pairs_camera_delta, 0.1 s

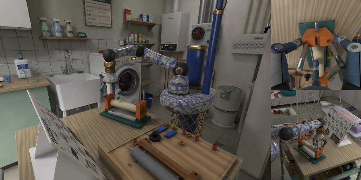R -152 35 925, 0 95 31, 93 -12 36, 84, tips 0 -42 146, 46 26 147, -47 28 147. Base. Camera 444, 1 -95 -30

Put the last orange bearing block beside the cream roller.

position x=+0 y=+0 z=+0 rotation rx=+0.0 ry=-0.1 rz=+0.0 grip=-14 index index_x=-4 index_y=-5 index_z=+0 middle middle_x=+0 middle_y=+0 middle_z=+0 | base forward=+0 left=+0 turn_left=+0.0
